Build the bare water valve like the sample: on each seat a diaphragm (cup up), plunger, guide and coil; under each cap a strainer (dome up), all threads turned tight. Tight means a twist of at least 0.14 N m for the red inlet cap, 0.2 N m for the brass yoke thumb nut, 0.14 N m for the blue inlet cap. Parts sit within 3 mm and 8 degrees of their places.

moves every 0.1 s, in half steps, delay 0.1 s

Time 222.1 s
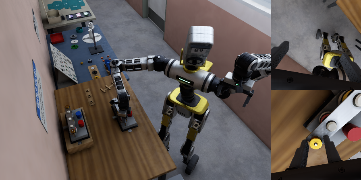C545 R473786465500600500500500600033e460726536 L603682409500600500420500561110e659658443

R500500500500392500500e498488498
R500500500500392500500
R500500500500390500500
R500500500500390500500
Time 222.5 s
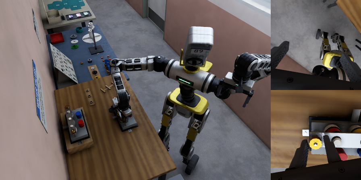C545 R473786465500600500426500567033e460725536 L603682409500600500420500561110e659658443

R500500500500394500500
R500500500500428502500
hold
R500500500502496500500
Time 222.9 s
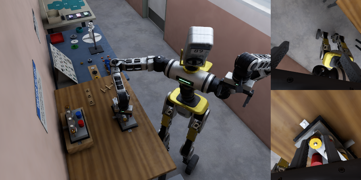C545 R473786465500600500400500510033e460725536 L603682409500600500420500561110e659658443

R500500500502500500484
R500500500500500500500
hold
hold
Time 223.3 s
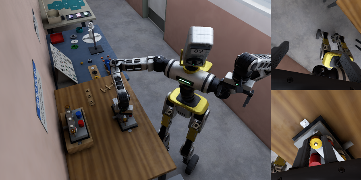C545 R473786465500600500400500509025e460725535 L603682409500600500420500561110e659658443

R500500500500504500500
R500500500500538500500
R500500500500582500500
R500500500500604500500
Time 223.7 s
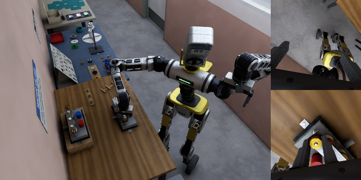C545 R473786465500600500405500530025e460726535 L603682409500600500420500561110e659658443

R500500502500608500500e500496502
R500500502500608500500
R500500500500610500500
R500500500500610500500
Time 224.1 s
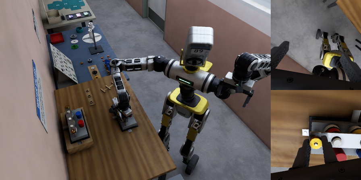C545 R473786465500600500457500590025e460726535 L603682409500600500420500561110e659658443

R500500500498610500500
R500500502498610500500
R500500502500608500500
R500500502500608500500
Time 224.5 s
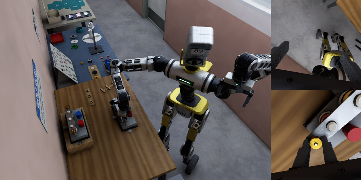C545 R473786465500600500539500592025e460727536 L603682409500600500420500561110e659658443

R500500500500610500500e500496500
R500500502500610500500
R500500502500610500500
R500500502500610500500
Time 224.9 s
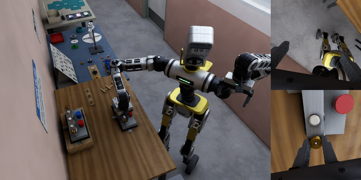C545 R473786465500600500594500533025e460727536 L603682409500600500420500561110e659658443

R500500502500608500500
R500500502500608500500
R500500502500610500500
R500500502500610500500e500498500
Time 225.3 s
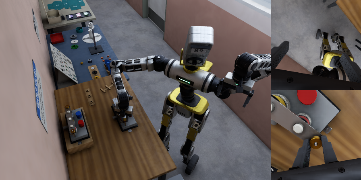C545 R473786465500600500582500443025e460728536 L603682409500600500420500561110e659658443

R500500502500610500500
R500502502500610500500
R500502502500608500500
R500502502500608500500
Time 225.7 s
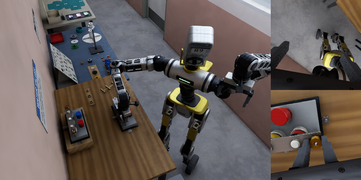C545 R473786465499600500523500403025e460729536 L603682409500600500420500561110e659658443

R500502502500610500500
R500502502500610500500e500500502
R500502502498606500500
R500502502498572500500
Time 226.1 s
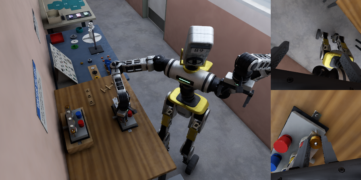C545 R473786465500600500444500417025e460730536 L603682409500600500420500561110e659658443

R500502502500528500500
hold
hold
R500500502500500500510
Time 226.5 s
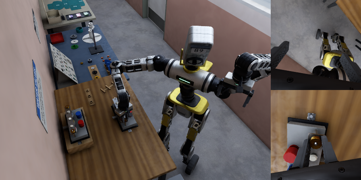C545 R473786465500600500427500432025e460730536 L603682409500600500420500561110e659658443

R500500502500500500508
R500500500
hold
R500500498500482500500
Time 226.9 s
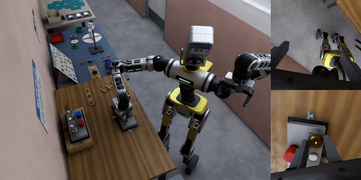C545 R473786465500600500427500432033e460730536 L603682409500600500420500561110e659658443

R500500500500440500500
R500500500500406500500
R500500500500392500500
R500500500500390500500e498488498
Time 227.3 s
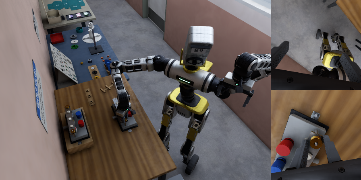C545 R473786465500600500469500405033e460730536 L603682409500600500420500561110e659658443

R500500500500390500500
R498498500500392502500
R500500500500392502500
R500500500500390500500
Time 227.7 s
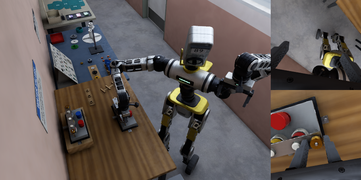C545 R473786465500600500559500419033e460728536 L603682409500600500420500561110e659658443

R500500500500390500500
R500498500500392500500
R500500500500392500500
R500500500500390500500e500494498
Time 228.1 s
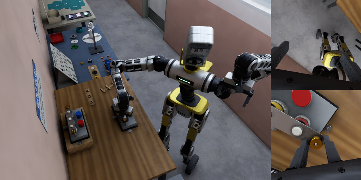C545 R473786465500600500598500479033e460728536 L603682409500600500420500561110e659658443

R500500500500390500500
R500500498500390500500
R500502500500390500500
R500500500500392500500
